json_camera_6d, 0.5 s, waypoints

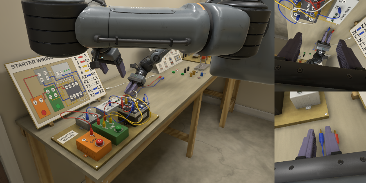R -50 6 1131, -50 79 -36, -80 -26 54, 22. L -95 -81 802, 22 58 78, -89 -20 40, 75. Base. Camera 1353, 0 -90 -43
{"right": {"position": [-0.050, 0.006, 1.131], "rotation": [-0.333, -0.560, -0.759, -0.796, -0.264, 0.544], "gripper": 0.022}, "left": {"position": [-0.095, -0.081, 0.802], "rotation": [-0.389, 0.786, -0.480, -0.895, -0.198, 0.400], "gripper": 0.075}, "base": [0.000, 0.000, 0.000]}

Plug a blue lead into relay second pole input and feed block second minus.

{"right": {"position": [-0.050, 0.025, 1.138], "rotation": [-0.309, -0.613, -0.727, -0.783, -0.270, 0.561], "gripper": 0.022}, "left": {"position": [-0.095, -0.081, 0.802], "rotation": [-0.393, 0.785, -0.478, -0.892, -0.200, 0.406], "gripper": 0.075}, "base": [0.000, 0.000, 0.000]}
